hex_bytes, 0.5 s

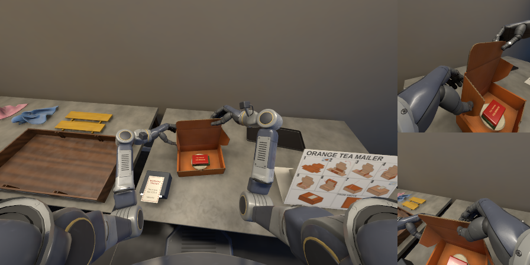R 66 447 420, -76 64 -3, -8 -5 100, 9, tips 15 34 124, 21 58 126, 4 59 125, -12 58 122, -27 61 109. L -110 550 402, 73 69 -7, -33 26 -91, 47, tips 15 -15 125, 21 -78 125, 4 -78 125, -13 -78 122, -27 -80 109. Base. Head 0 52. Camera 1524, 0 78 62, 100 0 0

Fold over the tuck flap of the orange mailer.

7E977F80D61D80D5C5FFF80381A8038007BD8038007D38027FF7A07FF7FF79E80180080080080080080081A800800800800800800800800800800800800800800800800800800800800
